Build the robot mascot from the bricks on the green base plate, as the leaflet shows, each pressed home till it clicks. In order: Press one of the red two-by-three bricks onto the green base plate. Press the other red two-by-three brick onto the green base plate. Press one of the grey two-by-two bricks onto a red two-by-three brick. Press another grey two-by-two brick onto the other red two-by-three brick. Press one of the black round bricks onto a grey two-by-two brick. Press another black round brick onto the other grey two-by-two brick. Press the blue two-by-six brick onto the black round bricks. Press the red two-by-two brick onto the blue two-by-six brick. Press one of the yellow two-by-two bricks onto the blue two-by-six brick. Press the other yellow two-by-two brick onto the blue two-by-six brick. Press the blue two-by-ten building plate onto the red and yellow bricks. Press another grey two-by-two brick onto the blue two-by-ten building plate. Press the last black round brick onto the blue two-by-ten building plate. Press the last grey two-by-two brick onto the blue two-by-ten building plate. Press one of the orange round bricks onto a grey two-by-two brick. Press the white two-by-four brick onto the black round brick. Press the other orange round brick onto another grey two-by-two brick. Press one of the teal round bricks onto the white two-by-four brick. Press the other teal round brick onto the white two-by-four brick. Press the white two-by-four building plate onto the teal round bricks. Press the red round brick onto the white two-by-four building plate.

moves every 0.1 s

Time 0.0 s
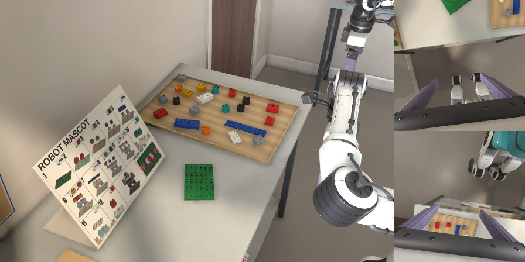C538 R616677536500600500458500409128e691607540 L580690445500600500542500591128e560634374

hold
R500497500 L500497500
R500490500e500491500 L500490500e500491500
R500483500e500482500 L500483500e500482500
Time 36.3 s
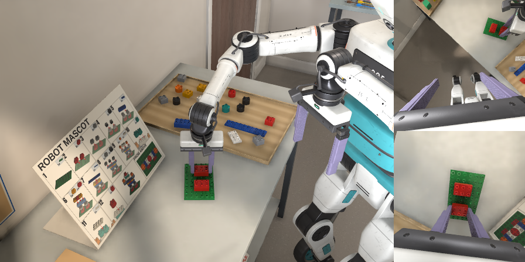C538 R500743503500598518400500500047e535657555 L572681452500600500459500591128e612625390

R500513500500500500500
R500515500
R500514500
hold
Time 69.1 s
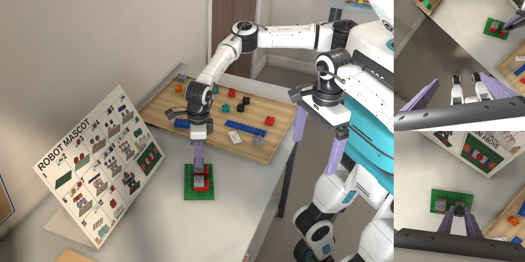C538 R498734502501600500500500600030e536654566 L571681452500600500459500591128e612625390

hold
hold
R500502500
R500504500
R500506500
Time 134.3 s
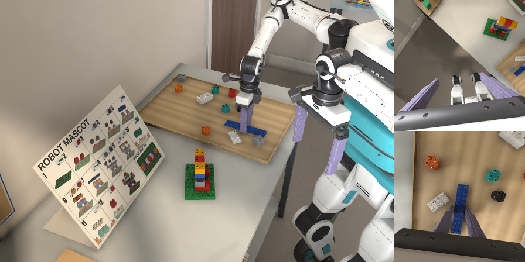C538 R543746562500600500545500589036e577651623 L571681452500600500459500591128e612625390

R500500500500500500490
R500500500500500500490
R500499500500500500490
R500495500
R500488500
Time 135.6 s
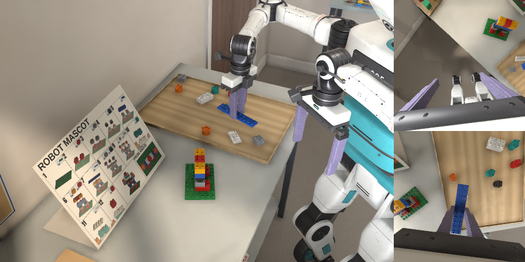C538 R532718546500600500570500571031e563650614 L571681452500600500459500591128e612625390

R474485458500517500500
R473487457500516501500
R472489458500516501500
R472491458499517501500
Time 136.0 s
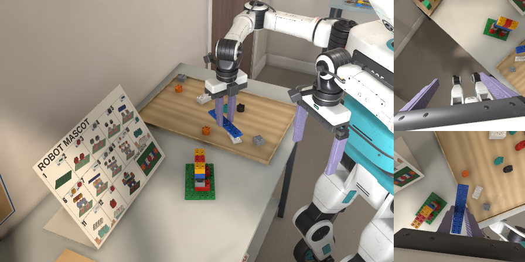C538 R520712527501600501586499551031e547649596 L571681452500600500459500591128e612625390

R472493457499517501500e477494458 Le500500500
R472494457499517501500
R472497458500517501500
R473500460500517501500
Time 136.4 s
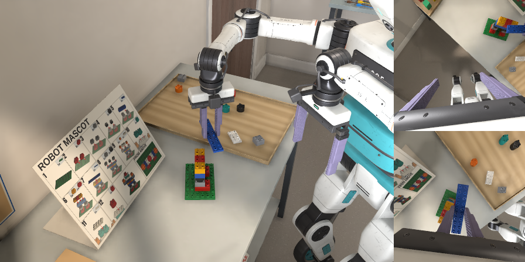C538 R506710506501600501597498523031e538647576 L571681452500600500459500591128e612625390

R476505464499517501500
R480510470499516501500
R487515482500512502500
R494519493500508501500
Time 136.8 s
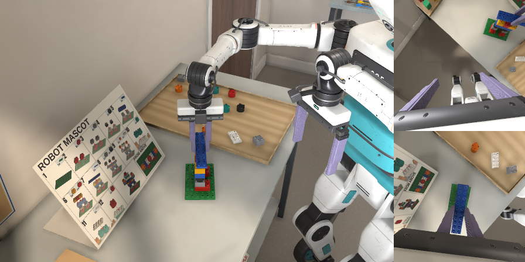C538 R499714495501600501600499502031e535649561 L571681452500600500459500591128e612625390

R498516498
R499510500
hold
R500501501500500501500
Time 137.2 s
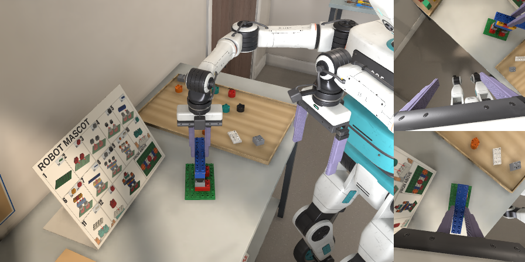C538 R499718495500600500600500500031e535651561 L571681452500600500459500591128e612625390

hold
hold
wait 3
R501504499
R501506499
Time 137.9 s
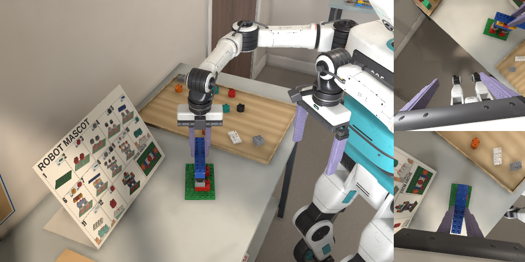C538 R499719495500600500600500500031e535651561 L571681452500600500459500591128e612625390

R501505500
hold
R500500500
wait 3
R499500500
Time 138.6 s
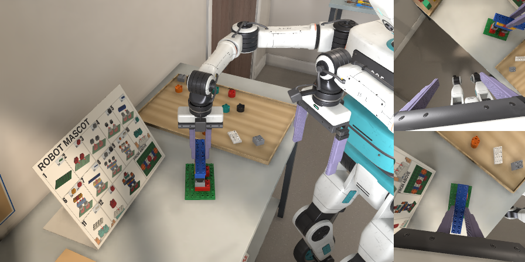C538 R499720495500600500600500500031e535652561 L571681452500600500459500591128e612625390

hold
hold
hold
R500502500
R500504500
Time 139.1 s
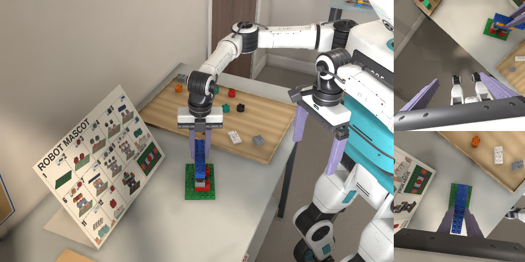C538 R499720495500600500600500500031e535652561 L571681452500600500459500591128e612625390

R500505500
R500507500
R500510500
R500513500
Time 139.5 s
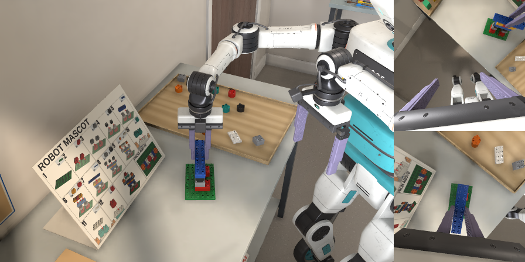C538 R499721495499600500600501500031e535652561 L572681453500600500459500591128e612625390

R500516500
R500519501
R500522501
R500524501
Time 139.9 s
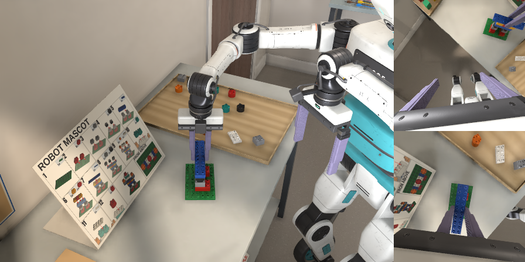C538 R499722495499600499600501500032e535653561 L572681453500600500459500591128e612625390

R500522501
R500522501
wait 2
R500512501
R500503501
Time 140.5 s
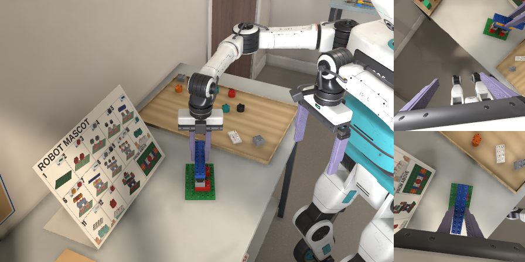C538 R499722495499600499600501500031e535653561 L572681452500600500459500591128e612625390

R500501501
hold
hold
hold
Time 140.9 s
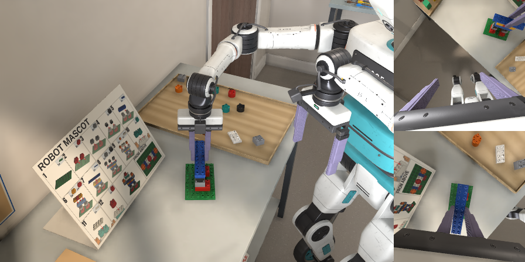C538 R499722495499600499600501500031e535653561 L571681452500600500459500591128e612625390

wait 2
R501501501501500499513
hold
R500501500
R500501500
hold
